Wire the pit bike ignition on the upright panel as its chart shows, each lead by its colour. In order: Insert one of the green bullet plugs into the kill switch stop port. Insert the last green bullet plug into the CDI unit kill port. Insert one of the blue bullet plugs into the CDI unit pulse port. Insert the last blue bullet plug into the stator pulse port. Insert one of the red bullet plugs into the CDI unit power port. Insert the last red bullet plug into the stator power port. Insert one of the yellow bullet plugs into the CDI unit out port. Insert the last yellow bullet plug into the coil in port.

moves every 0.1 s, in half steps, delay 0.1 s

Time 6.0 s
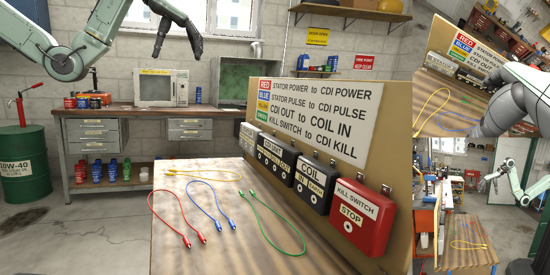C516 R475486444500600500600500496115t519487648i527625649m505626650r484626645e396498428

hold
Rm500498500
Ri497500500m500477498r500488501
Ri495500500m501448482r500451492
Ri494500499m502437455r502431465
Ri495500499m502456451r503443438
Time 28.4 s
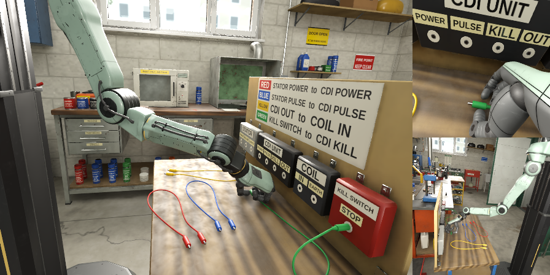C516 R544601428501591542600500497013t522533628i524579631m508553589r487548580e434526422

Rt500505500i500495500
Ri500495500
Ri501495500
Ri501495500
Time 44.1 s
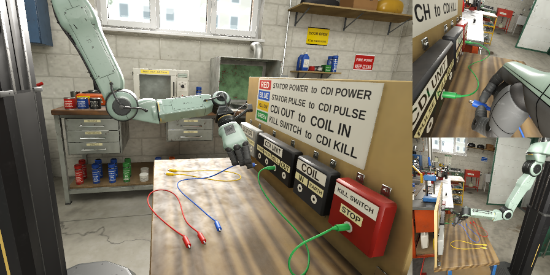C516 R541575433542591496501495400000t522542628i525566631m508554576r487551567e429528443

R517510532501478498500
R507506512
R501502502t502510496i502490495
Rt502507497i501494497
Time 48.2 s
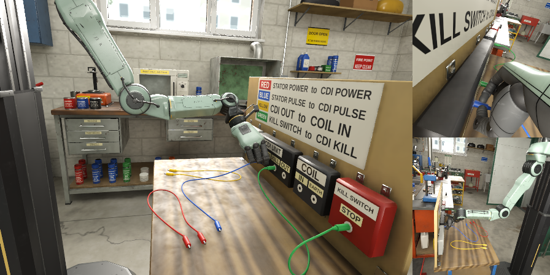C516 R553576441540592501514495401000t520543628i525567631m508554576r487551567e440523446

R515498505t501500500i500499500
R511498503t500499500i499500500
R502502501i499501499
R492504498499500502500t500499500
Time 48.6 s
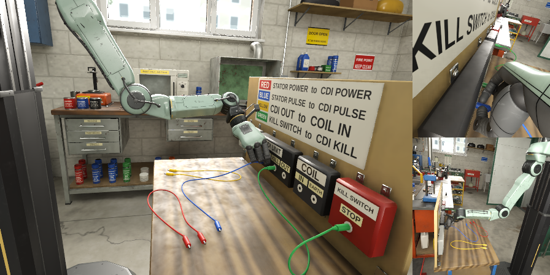C516 R554576441541591501514495401000t520542628i524568632m508554576r487551567e440523446

R490504497t500498500i500501500
R492504498t500495500i499505500m500500501r500500501
R496502499t502491501i499511499m500499506r500498506
R496496499t502490501i499511499m500500507r500499506
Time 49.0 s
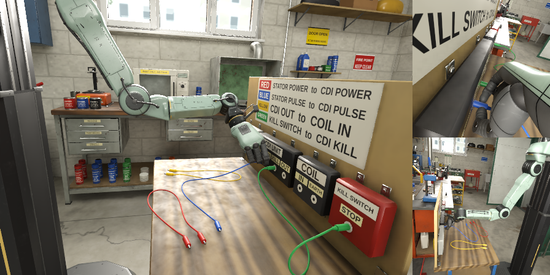C516 R553576441540592501514495401008t521536629i524574631m508553578r487551569e439524446

R494488500t501496500i499506500m500500507r500499507
R488476498t501501500i500501500m500500506r500499506
R480464496m499499506r500499505
R472460490500504500500r500499503
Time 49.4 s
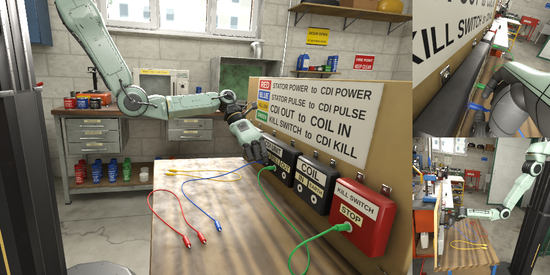C516 R550571441540592501514495401014t522533629i523580631m508553588r487549578e436525445

R461464482500510500500
R453480467500522500500
R446504449502538501500
R443524431502554499500
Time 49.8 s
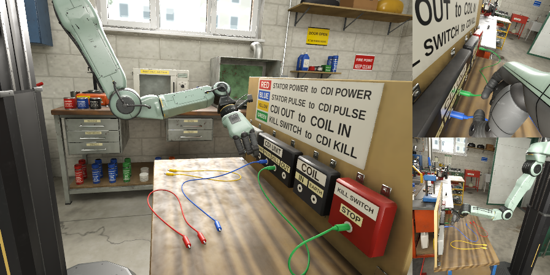C516 R540567433540591495497496400014t522533629i523580631m507552589r487548579e432527444

R442540420502564499500
R443548418502566501500
R444548416500568500500
R444546416500570500500
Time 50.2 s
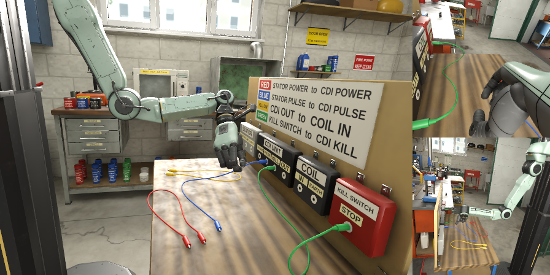C516 R527576415535591478451498413014t522533629i523580631m507552589r487548579e434526441

R444546416501568498500
R445544417501566498500
R448540422500562500500
R458534437500552500500
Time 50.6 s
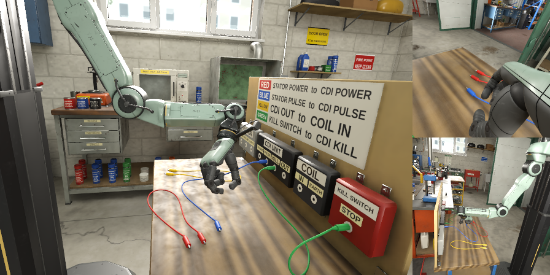C516 R514586396522591464415500447014t522533629i523580631m507552589r487548579e441524435

R471524458500536500500
R484512476500520500500
R495502490
hold
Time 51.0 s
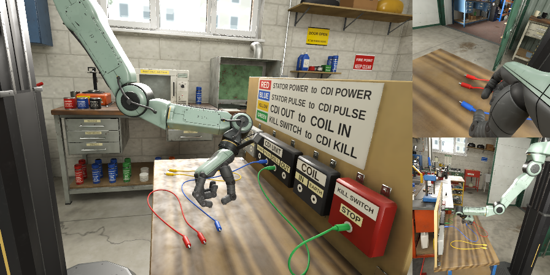C516 R510589390516591461407500463014t522533629i523580631m507552589r487548579e444522431

hold
hold
R500510492
R500522479
R500532471500498500500
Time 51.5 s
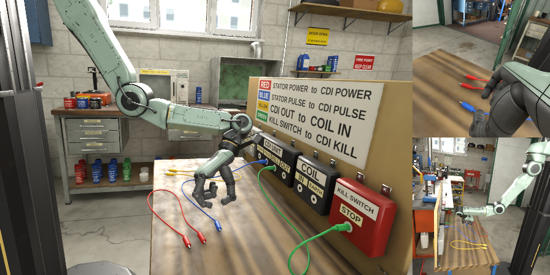C516 R510591388516591461407500463014t522533629i523580631m507552589r487548579e445521430

R501538467500496500500
R501536475
R501530490
R499522498
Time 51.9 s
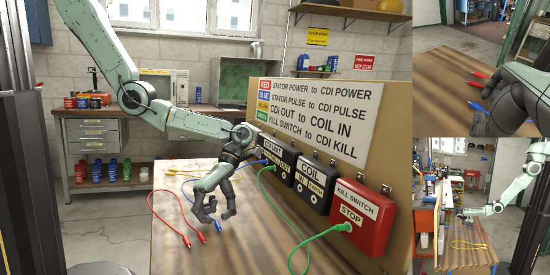C516 R510599383516591461408500462014t522533629i523580631m507552589r487548579e448520428

R500512500
R500504500
hold
Rt499500500
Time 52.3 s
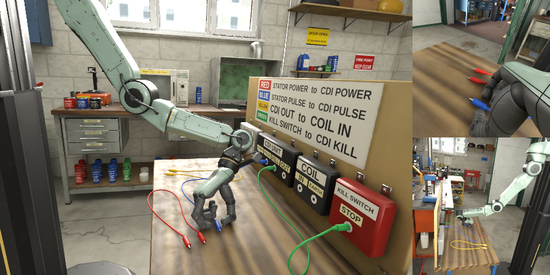C516 R510601382516591461408500462013t523534629i523579630m507552589r487548579e449519428

hold
Ri500498500
Rt499504500i500495500
hold
Ri501495500
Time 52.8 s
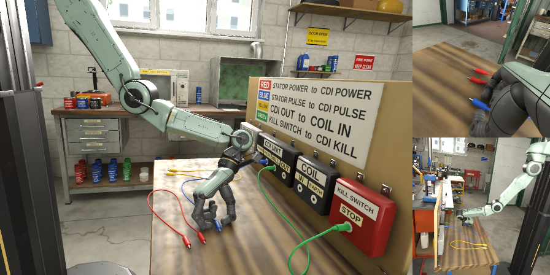C516 R510601382516591461408500462010t523536628i523576630m507552589r487548579e449519428

Rt500502500i501495500
Ri501495500
Rt499502500i500495500
Rt499503500i500495500
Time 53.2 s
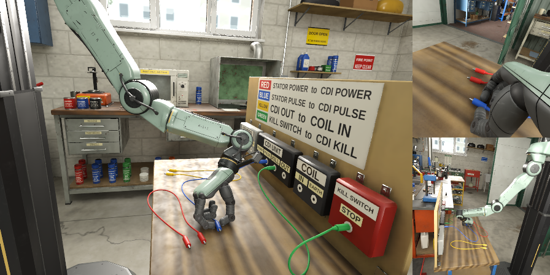C516 R510601382516591461408500462004t523538628i525570631m507552589r487548579e449519428

Ri500495500
Rt500501500i500498499
Rt501504498i501495497m500500497r500500498
Rt501509496i502492495m501500496r500500496
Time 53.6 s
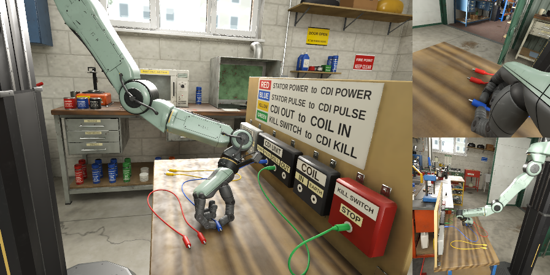C516 R510601382516591461408500462001t522540628i524568631m507552589r487548579e449519428

Rt501509496i502491495m501500496
Rt501509497m500500496r500500497
Rt500505499i500495498m500500496r500500497
Rt500504500i500496499m500500496r500500497
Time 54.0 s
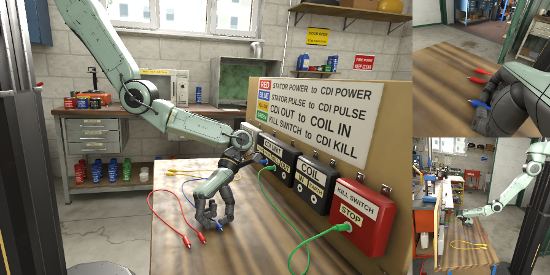C516 R510601382516591461408500462000t522541627i525566630m508553583r487548575e449519428

Rt501505499i501495498m500500496r500501497
Rt501507497i501493496m500500496r500501497
R500496500t502508497i502492496m500500497r500501497
R499488502t502509496i502491495m500501497r500501497
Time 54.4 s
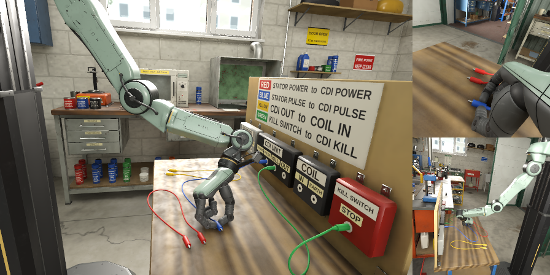C516 R510601382516591461408500462000t522541628i525566630m508553578r487549570e448519428

R502474509500496500500t501506498i501494497
R502462521500492500500t501504499i500496498r500501498
R506458550500482500500r500502499
R512460579498472499500t502506497i501495497
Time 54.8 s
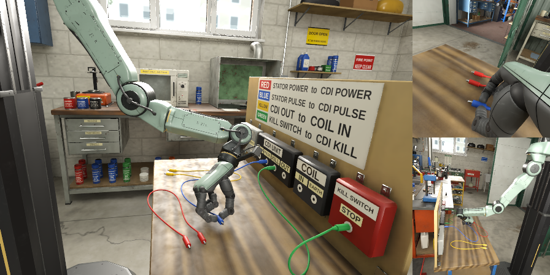C516 R511594386518591462410500457000t522541628i525566631m508554576r487551567e443523431

R514466600498464499500t501507496i501493496
R516472613500460500500t502509496
R518474616500458500500i502492495
R520474616502458501500t502510496i502491495
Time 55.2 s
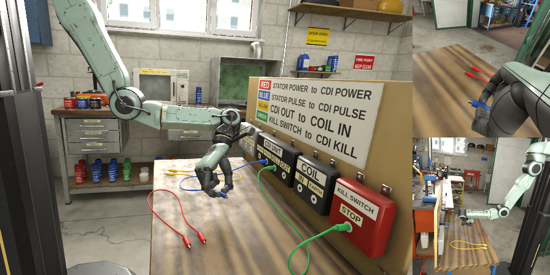C516 R515587409528591468425500434000t522541628i525566630m508554576r487552567e434527440

R521474617502458499500
R521476617502458499500t502511496i502489495
R522480615502458499500
R526482616502456499500
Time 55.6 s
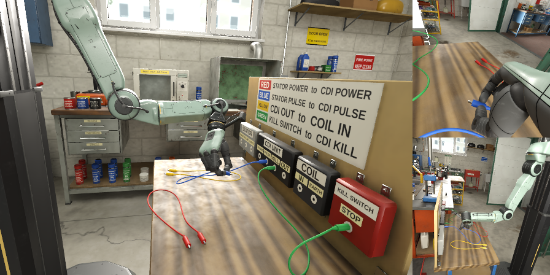C516 R519582435537591480449501414000t522541628i526566631m508554576r487552567e430527447

R528484617502456499500
R528486615502458499500
R530490615504458499500
R533492614504458499500
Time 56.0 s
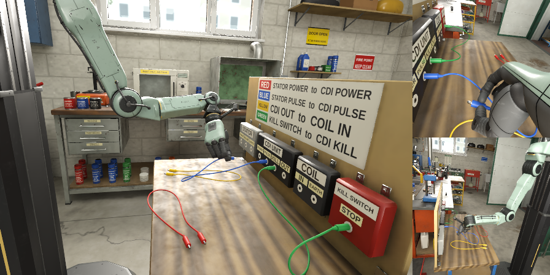C516 R526578461542591493479502402000t522541629i527566631m508554576r487552567e430526454

R534492610504458499500
R532494601504462501500
R523494576504472501500
R514496550502482499500
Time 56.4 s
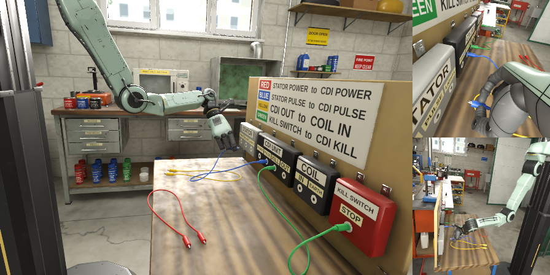C516 R532577485541591507508504400000t522541629i527566631m508554576r487552567e433523461

R508500523502490499500
Rt502508496i499493495m500501500
Rt502507497i499494496
Rt502505497i499495497
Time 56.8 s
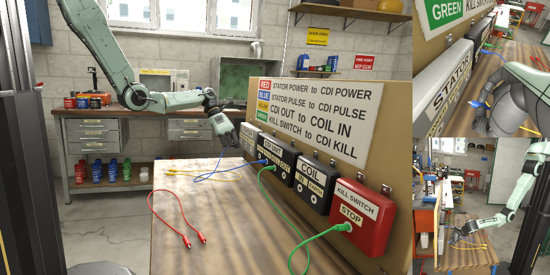C516 R534577490541591511515505401000t522541629i525566631m508554576r487552567e433523462

R500500500i501496498
hold
R504498501
R512498502499500502500
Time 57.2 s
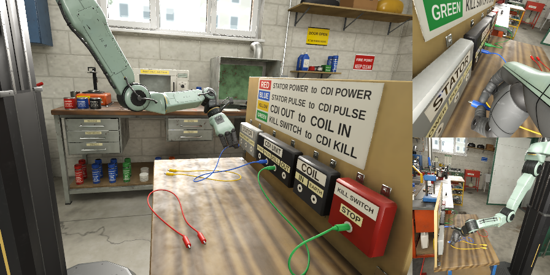C516 R534577490541591511515505401000t523541628i525566631m508554576r487552567e433523462

R520498502
R526498504499500502500
R522498504
R516498503
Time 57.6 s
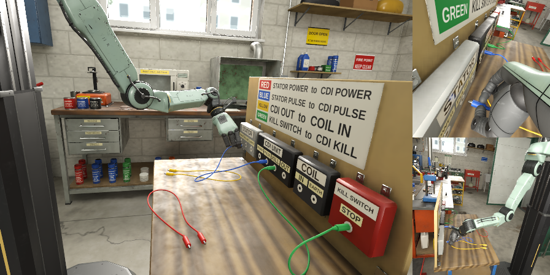C516 R538576490540591510515505401000t523541628i525566631m508554576r487552567e438520464

R510500501
R508498502
R506498502
Ri501494497
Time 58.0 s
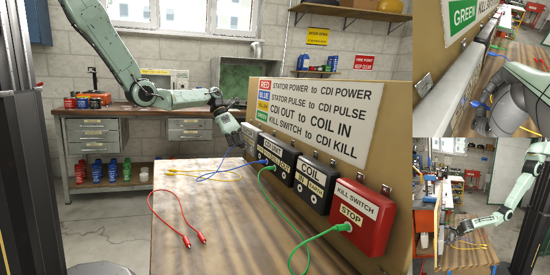C516 R540576491540591510515505401000t523541628i525566631m508554576r487552567e440519465

Rt502507497i501493496
Rt502508497i501492496
Rt502509496i501492495
R504500499t503516492i503485491m500499501r500499501
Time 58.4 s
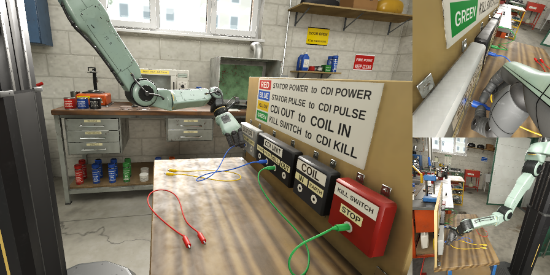C516 R541576491540591510515505401000t523541628i525566631m508554576r487552567e440519465

R506500500t504525486i505477484m500499502r500499502
R510500503t505529482i506474480m500500501r500500501
R515500505t505529482i506473479
R519498506m500500499r500500499
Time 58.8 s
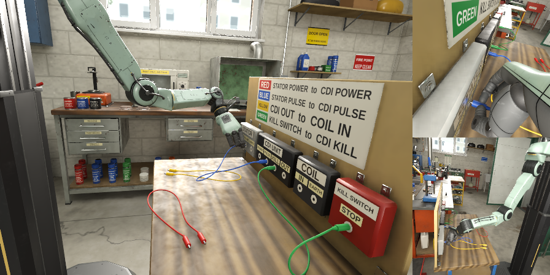C516 R541576491539591510515505401000t523542628i525566631m508554577r487551569e441518466

R519498506
R519496506m500500499
R519492506
R519494508t505528482
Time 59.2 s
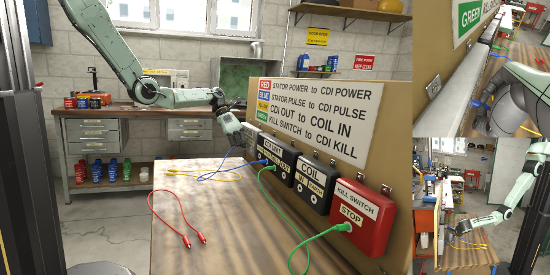C516 R543576491539591510514505401000t521543628i525567631m508554576r487551568e442517466

R517498511
R516500511
R516504509
R517504505
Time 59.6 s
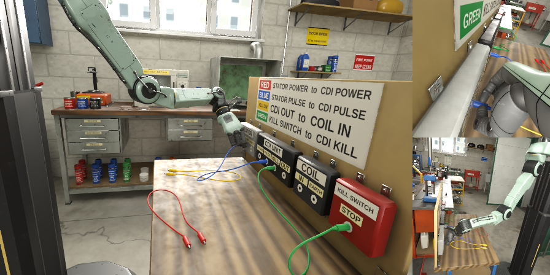C516 R543576492539591510514505401000t520543628i524567632m508554576r487551568e443516467

R517500499
R517498499
R516498503
R515498505
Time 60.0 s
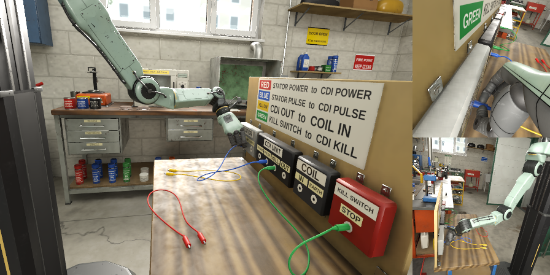C516 R543576492539591510515505401000t520543628i524567632m508554576r487551568e442517466

R518498503
hold
hold
R514498502t503515492i503484490
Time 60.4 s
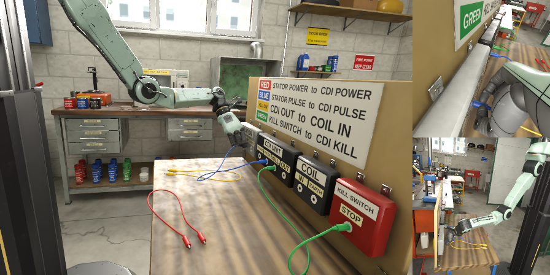C516 R543576492539591510514505401000t520543628i524567632m508554576r487551568e443517467

R510498503t501500500i500499500
R506500502t500499500i499500500
R500500500t501499500i499501500
R494502498499500502500t501499500i500501500
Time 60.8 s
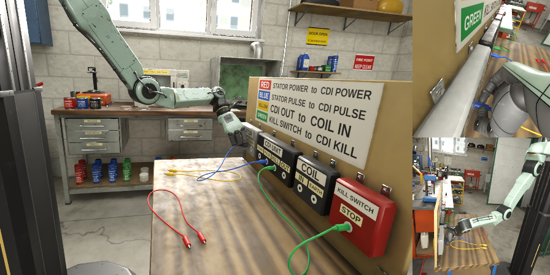C516 R544575492540591510514505401000t519542628i524567632m508554576r487551568e442517466

R492502500t501499500i500502500
Rt500495500i499505499m500500501r500500501
R496496499t501491501i499511498m500499506r500498505
R492482498t502491500i499511498m500498509r500497508
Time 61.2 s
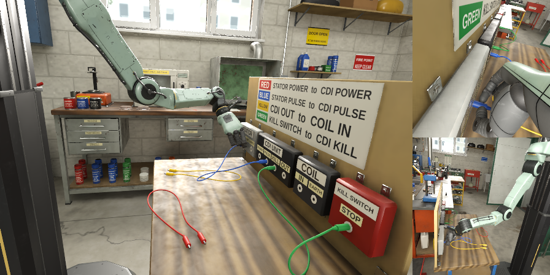C516 R542576491539591510514505401006t520538628i524572631m508554577r487551569e441517466

R485470495t501496500i499506500m500499509r500498508
R473458492t501500500i500501500m500500507r500499506
R463456483500504500500
R459468463500510500500i500499500r500500502
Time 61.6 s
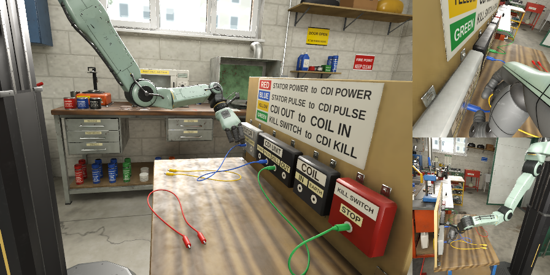C516 R538568490539591510514505401014t522533629i523580630m508552588r487548578e437521463

R458486439498518499500t500501500m500500501
R461506413498528499500
R464520395498534499500
R466528390498536499500
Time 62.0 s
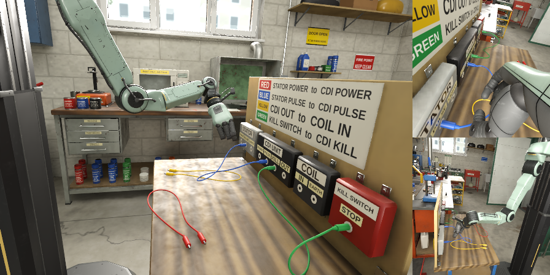C516 R529566475541591503498505400013t522533629i523579630m508552589r487548579e430526456

R467528388498536501500
R466528390498536501500
R464528389498536499500
R466526390496536499500
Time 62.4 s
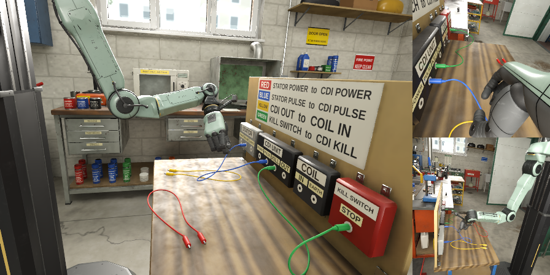C516 R521572450540591492471504404013t522534629i523579631m508552589r487548579e425529447

R466526390496536501500
R466528390498536501500
R466528390498536501500
R467526388498536501500
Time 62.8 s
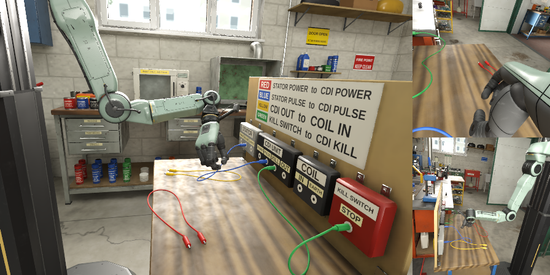C516 R514578424536591480447503415013t522534629i523579631m508552589r487548579e423530440

R466526390496534501500
R466526390496534501500
R468526390498536501500
R469526393498536501500
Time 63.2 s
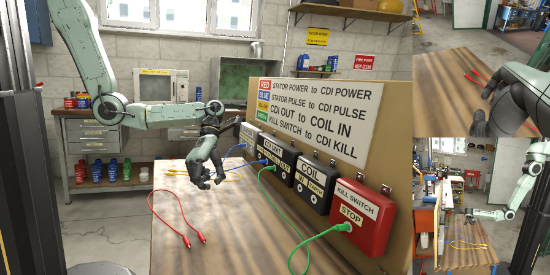C516 R506584399529591470426501432013t522534629i523579631m508552589r487548579e424530434

R471524402498532501500
R478518427498524501500
R488510455498514499500
R496504480498506499500
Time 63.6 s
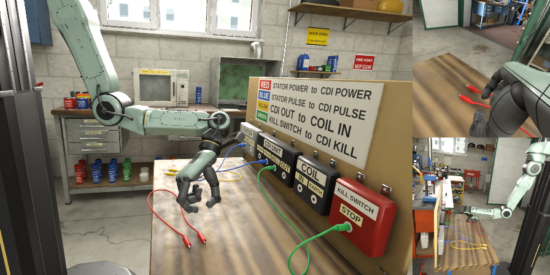C516 R500589380521591464414500449013t522534629i523579631m508552589r487548579e427529430

R499500496
hold
R500500500
R501502498
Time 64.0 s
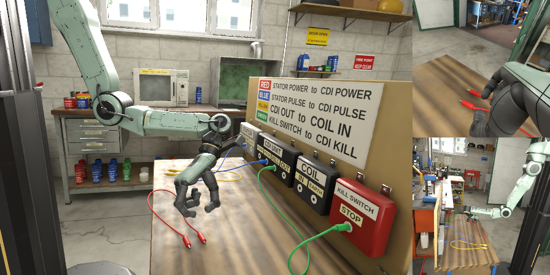C516 R499589379521591463413500451013t522534629i523579631m508552589r487548579e428529429

R502508492499504504500
R505516485496508507500
R507524475495510509500
R507532469495512511500
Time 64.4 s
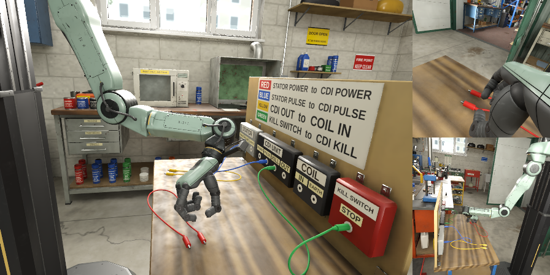C516 R500593375515590460411495455013t522534629i523579631m508552589r487548579e434527428

R507532475497510510500
R506528485499506504500
R509520497
R513512506501502496500
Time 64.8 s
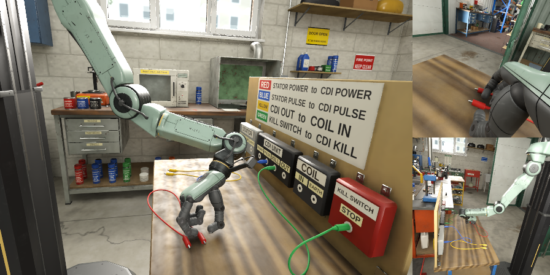C516 R501599371509590458409490460013t522534629i523579631m508552589r487548579e444522425

R516506509504500493500
R517506507505500491500
R511506503505500489500
R504506501505500491500
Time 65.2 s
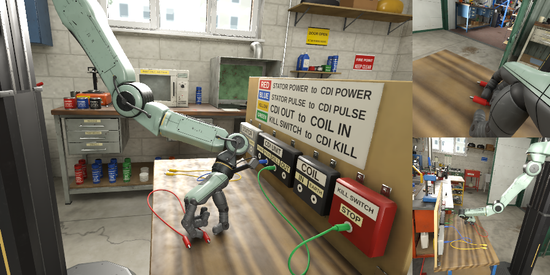C516 R505601373514591460408497460013t522534629i523579631m508552589r487548579e444522425

R499504502502500494500
hold
hold
Ri500499500
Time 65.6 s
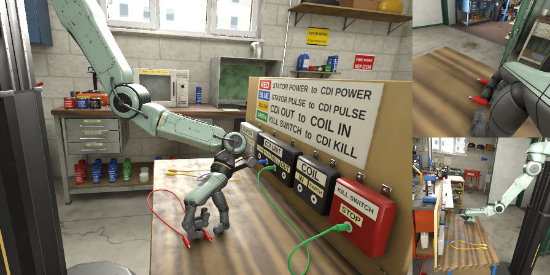C516 R505601373517591461408500461013t523534628i523579630m508552589r487548579e442523425

Rt500503500i501496500
Rt500504500i501495500
Ri501495500
Ri500495500
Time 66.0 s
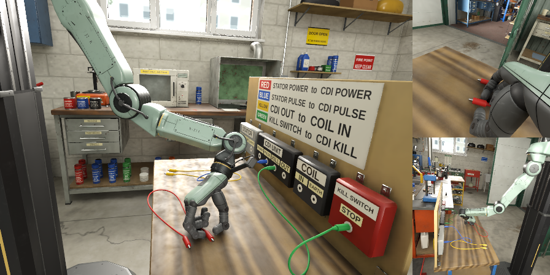C516 R505601373517591461408500460007t523537628i524574630m508552589r487548579e442523425

Rt499502500i500495500
Ri500495500
Rt499502500i500495500
Rt500503500i501495500
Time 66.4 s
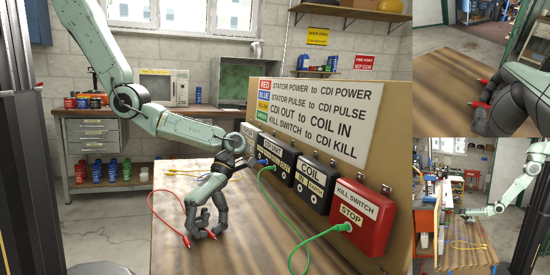C516 R505601373517591461408500460002t523539628i524568631m508552589r487548579e442523425

Rt499500500i500499499
Rt500505498i501495497m500500498r500500498
Rt501509496i502491495m500500496r500500496
Rt501511496i502489495
